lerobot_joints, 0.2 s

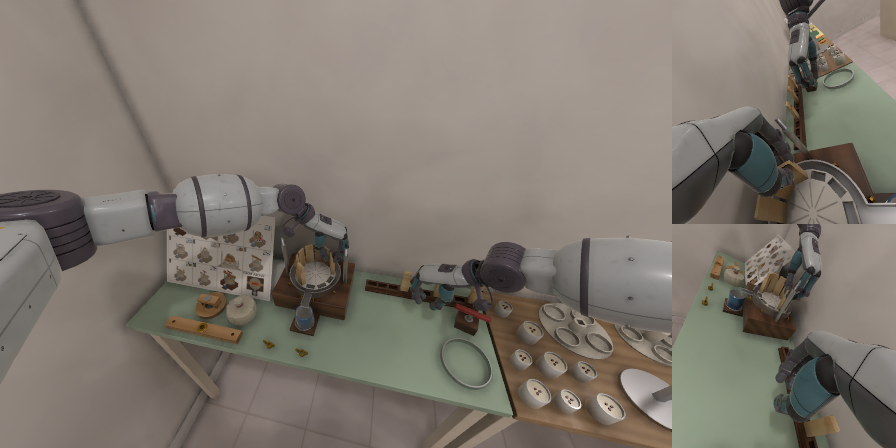R joints 105 61 -120 114 74 -27 7, 596 -213 132, 0 0 -100, 62 78 0, 19, tips 21 38 153, 34 78 154, 9 78 154. L joints 94 43 -97 92 104 -43 -37, 708 81 174, 1 -2 -100, -25 97 -2, 7, tips 22 -42 153, 33 -69 155, 10 -69 154. Torso joints 537. Base. Head 6 38. Camera 154 9 747, 78 8 -62, 11 -99 0
{"right_j1.pos": 105.4, "right_j2.pos": 61.4, "right_j3.pos": -120.0, "right_j4.pos": 113.7, "right_j5.pos": 73.8, "right_j6.pos": -26.9, "right_j7.pos": 6.6, "right_grip.pos": 16, "right_thumb_x.pos": 21.2, "right_thumb_y.pos": 38.3, "right_thumb_z.pos": 153.1, "right_index_x.pos": 33.8, "right_index_y.pos": 77.6, "right_index_z.pos": 154.5, "right_middle_x.pos": 9.5, "right_middle_y.pos": 77.9, "right_middle_z.pos": 154.3, "left_j1.pos": 93.9, "left_j2.pos": 42.9, "left_j3.pos": -96.8, "left_j4.pos": 92.1, "left_j5.pos": 104.1, "left_j6.pos": -43.3, "left_j7.pos": -36.7, "left_grip.pos": 6, "left_thumb_x.pos": 21.7, "left_thumb_y.pos": -41.7, "left_thumb_z.pos": 152.5, "left_index_x.pos": 33.4, "left_index_y.pos": -68.6, "left_index_z.pos": 155.1, "left_middle_x.pos": 10.2, "left_middle_y.pos": -68.9, "left_middle_z.pos": 153.9, "t1.pos": 536.7, "forward.pos": 0.0, "left.pos": 0.0, "turn_left.pos": 0.0, "pan.pos": 6.1, "tilt.pos": 38.2}

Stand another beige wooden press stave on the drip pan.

{"right_j1.pos": 105.4, "right_j2.pos": 61.5, "right_j3.pos": -119.9, "right_j4.pos": 113.7, "right_j5.pos": 73.8, "right_j6.pos": -26.9, "right_j7.pos": 6.6, "right_grip.pos": 16, "right_thumb_x.pos": 21.2, "right_thumb_y.pos": 38.4, "right_thumb_z.pos": 153.1, "right_index_x.pos": 34.2, "right_index_y.pos": 78.5, "right_index_z.pos": 155.0, "right_middle_x.pos": 9.4, "right_middle_y.pos": 77.9, "right_middle_z.pos": 154.3, "left_j1.pos": 93.9, "left_j2.pos": 42.9, "left_j3.pos": -96.8, "left_j4.pos": 92.1, "left_j5.pos": 104.1, "left_j6.pos": -43.3, "left_j7.pos": -36.8, "left_grip.pos": 18, "left_thumb_x.pos": 21.7, "left_thumb_y.pos": -35.2, "left_thumb_z.pos": 152.6, "left_index_x.pos": 33.4, "left_index_y.pos": -78.6, "left_index_z.pos": 155.1, "left_middle_x.pos": 10.2, "left_middle_y.pos": -79.0, "left_middle_z.pos": 153.9, "t1.pos": 536.6, "forward.pos": 0.0, "left.pos": 0.2, "turn_left.pos": 0.0, "pan.pos": 6.1, "tilt.pos": 38.2}
